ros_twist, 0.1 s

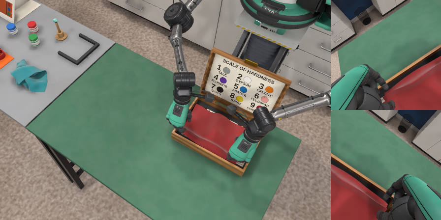R 581 -61 94, -34 10 -93, 94 8 -34, 14, tips 15 26 125, 15 68 126, 7 43 74, -10 41 63, -22 39 58. L 575 141 93, -33 -13 -93, -94 1 33, 15, tips 15 -26 124, 15 -68 125, 7 -44 71, -10 -40 65, -22 -40 57. Base. Camera 1119 209 1122, -45 -31 -84, -57 83 0

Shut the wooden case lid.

right_twist: {linear: {x: 0.017, y: -0.090, z: 0.195}, angular: {x: 0.01, y: -0.26, z: -0.04}}
right_gripper: {position: 0.015}
right_thumb: {thumb_x: 0.000, thumb_y: 0.000, thumb_z: 0.000}
right_index: {index_x: 0.000, index_y: 0.000, index_z: 0.000}
right_middle: {middle_x: 0.000, middle_y: 0.000, middle_z: 0.000}
right_ring: {ring_x: 0.000, ring_y: -0.001, ring_z: 0.012}
right_little: {little_x: 0.000, little_y: 0.000, little_z: 0.000}
left_twist: {linear: {x: -0.015, y: -0.009, z: 0.212}, angular: {x: 0.13, y: 0.03, z: -0.09}}
left_gripper: {position: 0.015}
left_thumb: {thumb_x: 0.000, thumb_y: 0.000, thumb_z: 0.000}
left_index: {index_x: 0.000, index_y: 0.000, index_z: 0.000}
left_middle: {middle_x: 0.000, middle_y: 0.000, middle_z: 0.000}
left_ring: {ring_x: 0.000, ring_y: 0.000, ring_z: 0.000}
left_little: {little_x: 0.000, little_y: 0.000, little_z: 0.000}
cmd_vel: {linear: {x: 0.000, y: 0.000}, angular: {z: 0.00}}
